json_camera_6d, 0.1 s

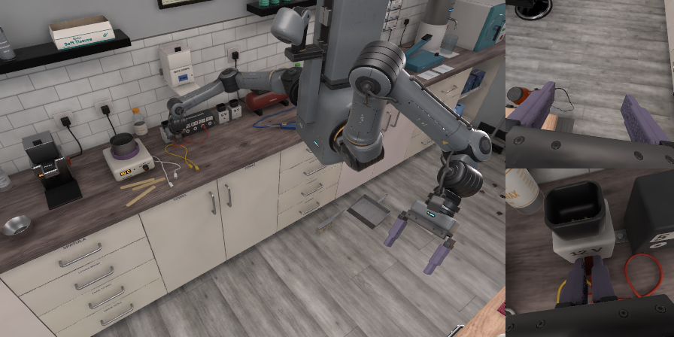R -428 -168 1743, -35 24 91, 83 -37 42, 13. L 366 203 767, -49 86 14, -55 -43 72, 94. Base. Camera 1047, -2 -76 -65
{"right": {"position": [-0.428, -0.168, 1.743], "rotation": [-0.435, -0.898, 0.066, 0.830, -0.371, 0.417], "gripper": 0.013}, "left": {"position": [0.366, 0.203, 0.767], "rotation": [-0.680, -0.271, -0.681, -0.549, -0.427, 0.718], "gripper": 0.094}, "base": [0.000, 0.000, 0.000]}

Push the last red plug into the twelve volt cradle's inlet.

{"right": {"position": [-0.427, -0.168, 1.743], "rotation": [-0.435, -0.898, 0.074, 0.834, -0.371, 0.408], "gripper": 0.029}, "left": {"position": [0.366, 0.203, 0.767], "rotation": [-0.681, -0.271, -0.681, -0.549, -0.427, 0.719], "gripper": 0.094}, "base": [0.000, 0.000, 0.000]}
